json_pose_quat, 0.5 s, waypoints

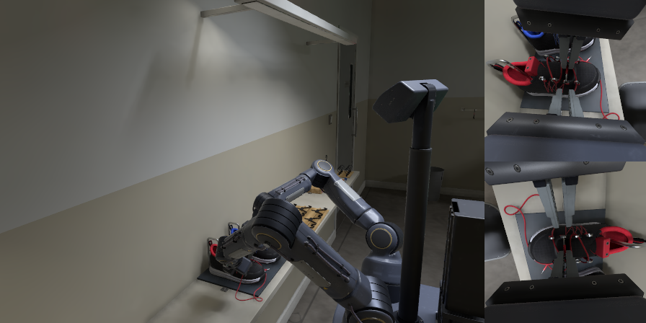R 512 -8 98, 34 4 -94, 94 0 34, 4. L 516 61 86, 25 -68 -69, -94 0 -34, 12. Base. Camera -27 975 719, 47 -85 -23, -88 -48 -4
{"right": {"position": [0.512, -0.008, 0.098], "rotation": [0.107, 0.693, 0.699, 0.138], "gripper": 0.004}, "left": {"position": [0.516, 0.061, 0.086], "rotation": [0.139, 0.605, -0.692, 0.369], "gripper": 0.012}, "base": [0.000, 0.000, 0.000]}

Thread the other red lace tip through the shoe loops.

{"right": {"position": [0.514, 0.010, 0.091], "rotation": [0.107, 0.693, 0.699, 0.141], "gripper": 0.000}, "left": {"position": [0.519, 0.049, 0.079], "rotation": [0.138, 0.605, -0.692, 0.369]}}
